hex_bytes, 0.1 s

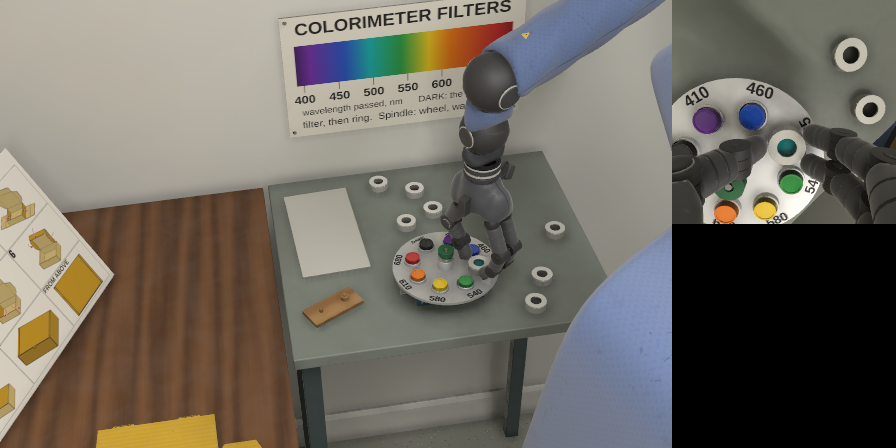R 183 1152 1278, 0 100 0, 70 0 -72, 32, tips 0 -27 176, 15 27 178, -15 27 178. Camera 1226, -3 64 77, 100 5 0

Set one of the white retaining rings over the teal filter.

85F8497C38007FE79DC8F800800800800800800800800800
